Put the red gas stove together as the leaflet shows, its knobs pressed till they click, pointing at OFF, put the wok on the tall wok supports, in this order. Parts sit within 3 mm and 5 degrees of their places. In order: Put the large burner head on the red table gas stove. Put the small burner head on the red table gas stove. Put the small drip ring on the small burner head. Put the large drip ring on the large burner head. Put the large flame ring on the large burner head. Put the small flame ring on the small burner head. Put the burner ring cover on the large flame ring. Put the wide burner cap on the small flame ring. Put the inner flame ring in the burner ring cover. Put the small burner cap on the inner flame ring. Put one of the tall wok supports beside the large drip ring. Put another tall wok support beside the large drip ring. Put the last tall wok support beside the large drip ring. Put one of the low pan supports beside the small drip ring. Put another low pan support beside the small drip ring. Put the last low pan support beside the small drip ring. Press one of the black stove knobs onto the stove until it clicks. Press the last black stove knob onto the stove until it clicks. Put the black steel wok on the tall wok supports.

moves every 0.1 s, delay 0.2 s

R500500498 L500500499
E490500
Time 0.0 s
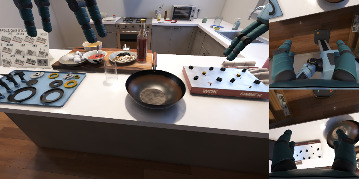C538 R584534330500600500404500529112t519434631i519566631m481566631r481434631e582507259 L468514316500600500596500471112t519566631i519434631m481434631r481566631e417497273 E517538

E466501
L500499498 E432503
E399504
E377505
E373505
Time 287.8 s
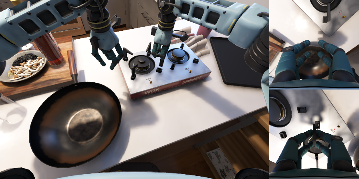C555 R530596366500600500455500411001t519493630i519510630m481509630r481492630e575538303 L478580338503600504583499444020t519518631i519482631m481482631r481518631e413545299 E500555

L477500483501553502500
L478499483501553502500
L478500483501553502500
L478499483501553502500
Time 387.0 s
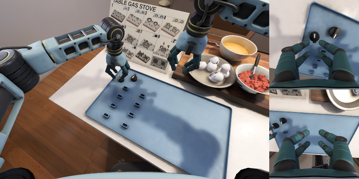C555 R544582335498600501591502459023t518481631i519520631m481520631r481481631e605538288 L482615353500600500598500482022t519520631i519481631m481481631r481519632e423559303 E500555

L499516499
L499512499
hold
hold
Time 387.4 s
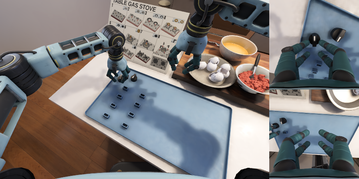C555 R544582335498600501591502459023t518481631i519520631m481520631r481481631e605538288 L482621353500600500599500483022t519520631i519481631m481481631r481519632e424561303 E500555

hold
hold
Lt500495500i500505500m500504500r500494500
hold
Lt500495500m500505500r500494500
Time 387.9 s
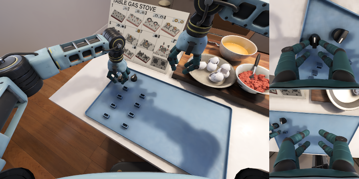C555 R544582335498600501591502459023t518481631i519520631m481520631r481481631e605538288 L482622353500600500599500483022t519520631i519481631m481481631r481519632e424562303 E500555

Lt500495500i500505500m500505500r500494499
Lt500495500i500505500m500504500r500494499
Lt500495500i500505500m500505500r500494500
Lt499500500i500499500m500505500r500495500
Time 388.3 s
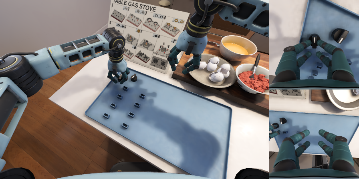C555 R544582335498600501591502459023t518481631i519520631m481520631r481481631e605538288 L482622353500600500599500483012t519514631i519486631m481486631r481513631e424562303 E500555

Lr500495500
Lt500500499i500500499m500505500
Lm500505500
Lt500493497i500510496m500508496r500491496
